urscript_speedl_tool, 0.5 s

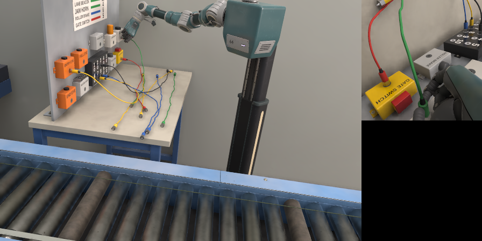R -314 441 2034, -63 68 37, -2 47 -88, 3, tips 21 35 105, 18 60 108, 7 45 62, -10 43 56, -22 42 51. Base. Camera 1486, 4 43 90, 100 -9 0

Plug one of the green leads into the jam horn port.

speedl(in_tool([-0.002, 0.002, -0.019, 0.00, 0.00, 0.00]), a=5)
rq_move(229)
set_thumb([0.001, -0.010, 0.001])
set_index([-0.001, 0.010, 0.001])
set_middle([0.000, 0.000, 0.000])
set_ring([0.000, 0.000, 0.000])
set_little([0.000, 0.000, 0.000])
set_base([0.000, 0.000, 0.002])
